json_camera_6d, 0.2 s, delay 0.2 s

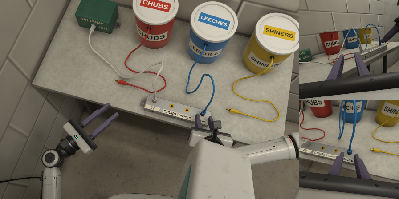R 194 71 1037, 3 -40 92, 98 19 5, 36. L -138 42 1045, 74 -63 22, 67 70 -25, 36. Base. Camera 1065, 0 -35 -94
{"right": {"position": [0.194, 0.071, 1.037], "rotation": [0.190, -0.897, -0.399, 0.981, 0.188, 0.046], "gripper": 0.036}, "left": {"position": [-0.138, 0.042, 1.045], "rotation": [-0.001, -0.336, -0.942, 0.669, 0.700, -0.251], "gripper": 0.036}, "base": [0.000, 0.000, 0.000]}

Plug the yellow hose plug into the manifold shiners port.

{"right": {"position": [0.193, 0.087, 1.013], "rotation": [0.437, -0.860, -0.263, 0.898, 0.397, 0.191], "gripper": 0.036}, "left": {"position": [-0.138, 0.042, 1.045], "rotation": [0.000, -0.337, -0.942, 0.669, 0.700, -0.250], "gripper": 0.036}, "base": [0.000, 0.000, 0.000]}
